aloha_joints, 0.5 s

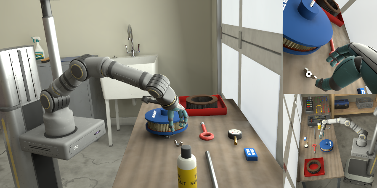R joints 10 49 11 59 30 66 -87, 603 63 85, 0 0 -100, 31 95 0, 43, tips 13 12 104, 18 67 105, 3 67 105. Torso joints 442. Base. Camera 941 -830 495, -46 85 -27, 89 45 -8
[0.181, 0.848, 0.190, 1.028, 0.530, 1.158, -1.513, 0.53, 0.013, 0.012, 0.104, 0.018, 0.067, 0.105, 0.003, 0.067, 0.105, 0.442, 0.000, 0.000, 0.000]

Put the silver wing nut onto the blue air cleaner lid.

[0.187, 0.876, 0.196, 1.058, 0.534, 1.107, -1.550, 0.54, 0.013, 0.011, 0.105, 0.019, 0.067, 0.105, 0.003, 0.067, 0.105, 0.442, 0.000, 0.000, 0.000]
